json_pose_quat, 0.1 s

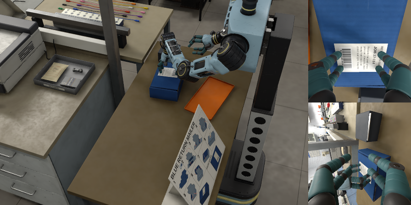R 338 -212 181, 85 5 -52, -52 -4 -85, 36, tips 19 -26 131, 19 26 131, -19 26 131, -19 -26 131. L 437 -75 95, -2 0 -100, 100 7 -2, 76, tips 19 46 131, 19 -46 131, -19 -46 131, -19 46 131. Base. Camera -49 1432 1491, 25 -64 -72, -94 -33 -4
{"right": {"position": [0.338, -0.212, 0.181], "rotation": [0.351, -0.639, 0.595, -0.338], "gripper": 0.036, "thumb": [0.019, -0.026, 0.131], "index": [0.019, 0.026, 0.131], "middle": [-0.019, 0.026, 0.131], "ring": [-0.019, -0.026, 0.131]}, "left": {"position": [0.437, -0.075, 0.095], "rotation": [0.007, -0.682, -0.732, 0.010], "gripper": 0.076, "thumb": [0.019, 0.046, 0.131], "index": [0.019, -0.046, 0.131], "middle": [-0.019, -0.046, 0.131], "ring": [-0.019, 0.046, 0.131]}, "base": [0.000, 0.000, 0.000]}

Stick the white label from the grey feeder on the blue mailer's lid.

{"right": {"position": [0.339, -0.213, 0.181], "rotation": [0.351, -0.639, 0.596, -0.337], "thumb": [0.019, -0.025, 0.131], "middle": [-0.019, 0.027, 0.131], "ring": [-0.019, -0.026, 0.130]}, "left": {"position": [0.437, -0.074, 0.085], "rotation": [0.000, -0.680, -0.733, 0.001], "index": [0.019, -0.046, 0.132], "middle": [-0.019, -0.045, 0.131]}}
